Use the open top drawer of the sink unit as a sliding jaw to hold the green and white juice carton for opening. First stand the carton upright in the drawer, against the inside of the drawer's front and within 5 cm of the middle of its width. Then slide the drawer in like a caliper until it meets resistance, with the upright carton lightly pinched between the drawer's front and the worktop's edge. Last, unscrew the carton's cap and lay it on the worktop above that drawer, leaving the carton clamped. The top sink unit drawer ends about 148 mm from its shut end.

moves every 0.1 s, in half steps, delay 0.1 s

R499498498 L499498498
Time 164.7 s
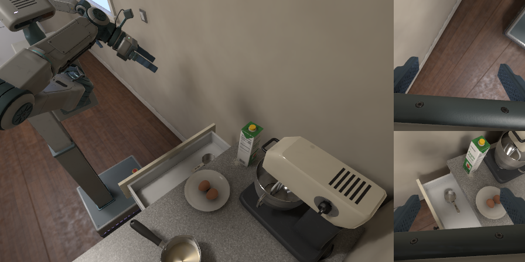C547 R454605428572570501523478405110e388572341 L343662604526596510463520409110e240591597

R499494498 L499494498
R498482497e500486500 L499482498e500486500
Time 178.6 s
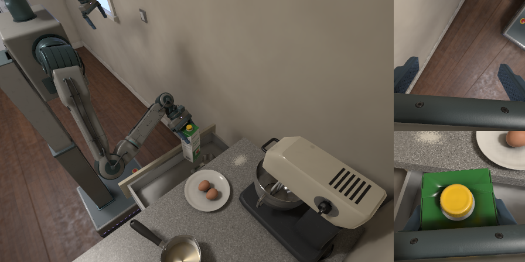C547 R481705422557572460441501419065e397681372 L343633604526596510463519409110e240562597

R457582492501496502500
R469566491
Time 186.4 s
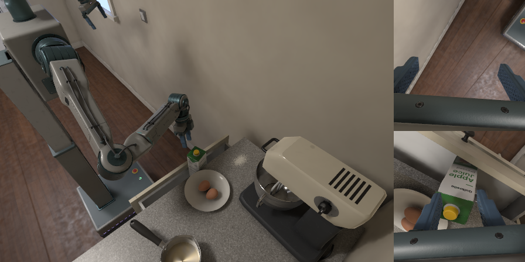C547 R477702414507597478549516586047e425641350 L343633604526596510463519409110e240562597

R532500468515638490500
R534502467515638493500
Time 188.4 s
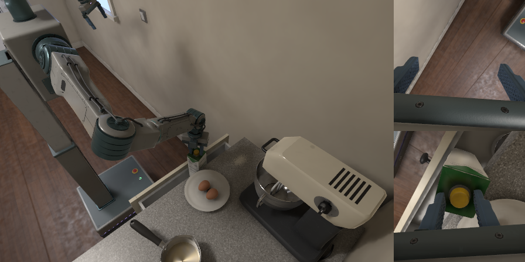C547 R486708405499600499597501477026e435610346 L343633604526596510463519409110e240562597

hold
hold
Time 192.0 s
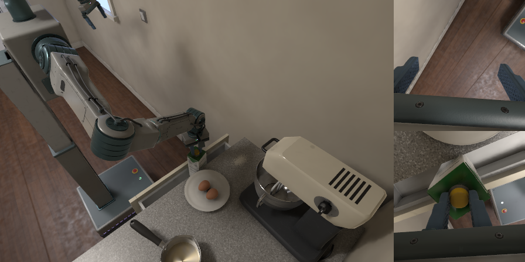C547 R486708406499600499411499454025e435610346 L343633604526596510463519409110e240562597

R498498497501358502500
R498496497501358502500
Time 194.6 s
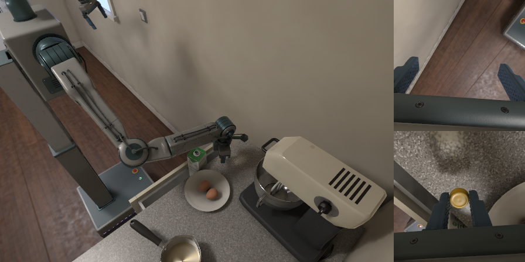C547 R517720402500600500502500400026e434656368 L344633604526596510463519409110e240562597

R505544497499506498500
R501536497500502500518
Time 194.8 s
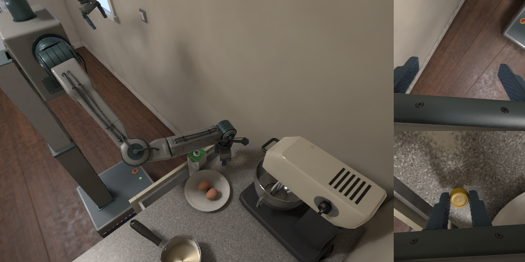C547 R518723402500600500501500400026e434657369 L343632604526596510463519409110e240562597

R499522498
hold
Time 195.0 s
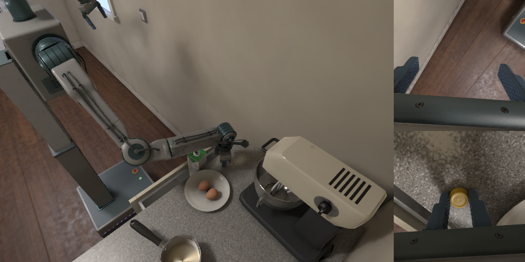C547 R518727401500600500500500400026e433659372 L343633604526596510463519409110e240562597

hold
hold
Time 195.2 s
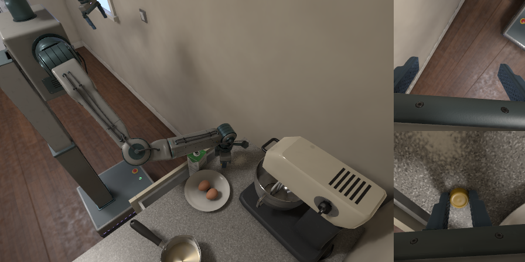C547 R518727401500600500500500400026e433659372 L343633604526596510463519409110e240562597

hold
hold
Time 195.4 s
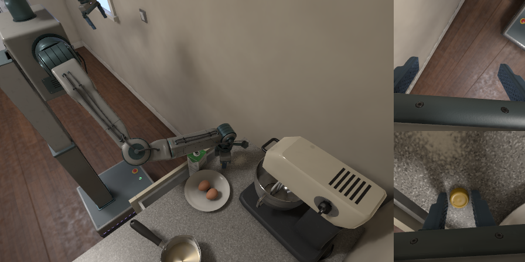C547 R518727401500600500500500400044e433660372 L343633604526596510463519409110e240562597

hold
hold
hold
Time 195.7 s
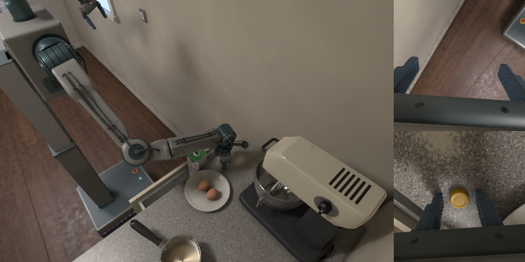C547 R518727401500600500500500400044e433660372 L343633604526596510463519409110e240562597

hold
hold
R498498501
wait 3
R498478501
R495460503499502498500
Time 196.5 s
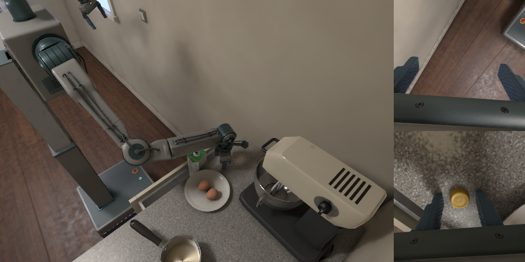C547 R518727402500600500500500400044e433660372 L343633604526596510463519409110e240562597

R485448517495510492500
R470452535490520485500
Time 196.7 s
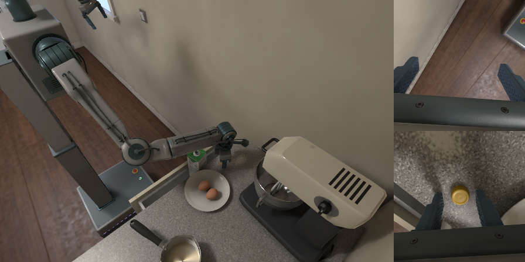C547 R518723402501600499499499400044e433658370 L344633604526596510463519409110e240562597

R450470560485534472500
R435492581479544463500
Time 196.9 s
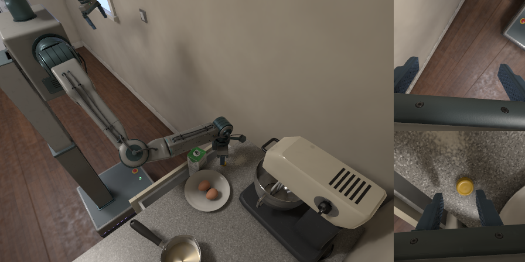C547 R515720406507600495491495401044e431657367 L343633604526596510463519409110e240562597

R425508594476552458500
R422512598475556457500
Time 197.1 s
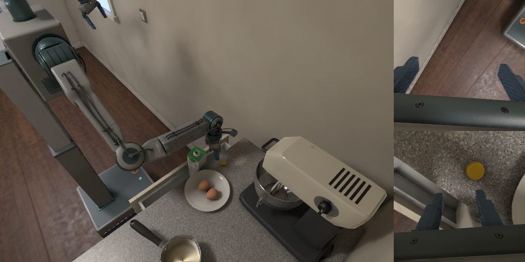C547 R509720414517598486476491403044e426663369 L343632603526596510463519409110e240562597

R421512599474556455500
R420514595476556454500
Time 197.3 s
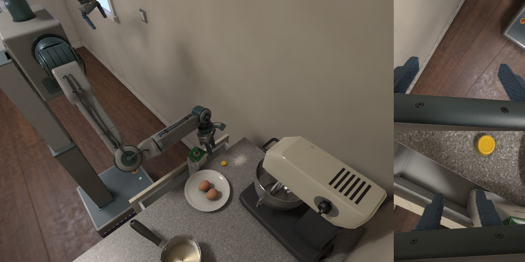C547 R503722422526593476460488409044e419674377 L343633604526596510463519409110e240562597

R425528587476556454500
R434546575477554453500
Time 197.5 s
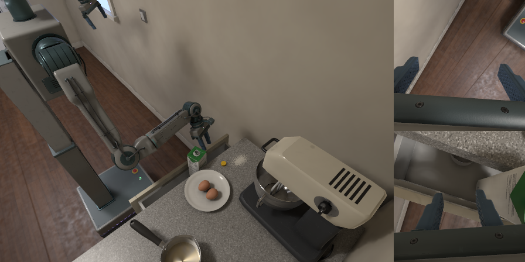C547 R496724429533588465445488417044e411685388 L343633604526596510463519409110e240562597

R450572555480546456500
R467590535483536461500
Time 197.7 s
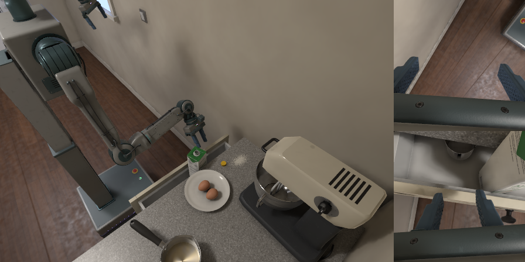C547 R492729435538581455432491427044e402692401 L343633604526596510463519409110e240562597

R485592514488526470500
R496582500492518476500
